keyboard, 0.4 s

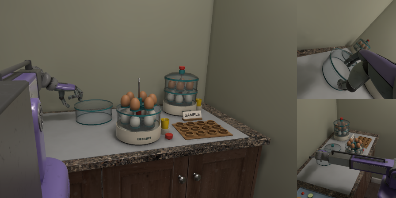R -372 335 1092, 26 95 19, 75 -32 57, 52, tips 15 14 122, 24 81 123, 6 81 123, -8 32 78, -18 33 70. Base. Camera 440, 1 27 96, 100 -3 0

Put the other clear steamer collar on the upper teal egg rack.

> d2 f37 x20 thumb 0 12 0 index 0 -12 0 middle 0 -8 0
